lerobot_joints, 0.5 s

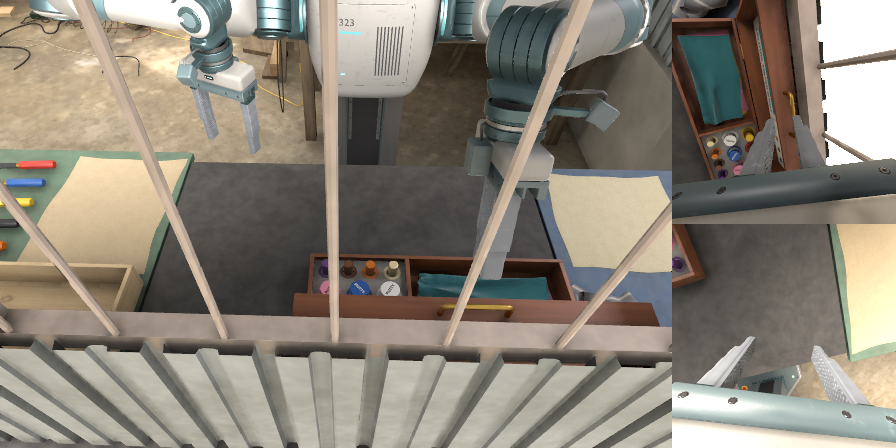R joints 126 57 -101 128 -64 93 -86, 433 -279 185, 0 1 -100, -41 -91 -1, 90. L joints 117 18 -97 61 -83 88 -47, 797 133 299, 36 0 -93, 93 0 36, 28. Torso joints 553. Base. Camera 1144 -45 784, -64 -3 -77, -3 100 -1
{"right_j1.pos": 125.6, "right_j2.pos": 57.3, "right_j3.pos": -101.5, "right_j4.pos": 128.3, "right_j5.pos": -63.9, "right_j6.pos": 92.7, "right_j7.pos": -86.1, "right_grip.pos": 70, "left_j1.pos": 116.7, "left_j2.pos": 17.9, "left_j3.pos": -96.9, "left_j4.pos": 61.0, "left_j5.pos": -82.9, "left_j6.pos": 87.6, "left_j7.pos": -47.2, "left_grip.pos": 22, "t1.pos": 553.2, "forward.pos": 0.0, "left.pos": 0.0, "turn_left.pos": 0.0}

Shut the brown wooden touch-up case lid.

{"right_j1.pos": 126.1, "right_j2.pos": 61.5, "right_j3.pos": -100.4, "right_j4.pos": 129.3, "right_j5.pos": -63.5, "right_j6.pos": 95.9, "right_j7.pos": -91.9, "right_grip.pos": 70, "left_j1.pos": 113.9, "left_j2.pos": 14.7, "left_j3.pos": -97.4, "left_j4.pos": 54.8, "left_j5.pos": -84.5, "left_j6.pos": 85.2, "left_j7.pos": -50.0, "left_grip.pos": 22, "t1.pos": 553.2, "forward.pos": 0.0, "left.pos": -0.1, "turn_left.pos": 0.0}
